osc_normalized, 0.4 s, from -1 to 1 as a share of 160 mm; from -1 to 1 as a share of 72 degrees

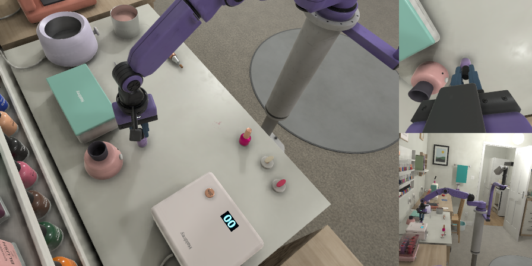R 658 -13 59, 0 0 -100, -97 24 0, 18. Camera 778 362 695, -34 -39 -86, -82 57 7

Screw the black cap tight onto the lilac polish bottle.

[-0.005, 0.005, -0.009, -0.009, 0.004, -0.338, 1.00]
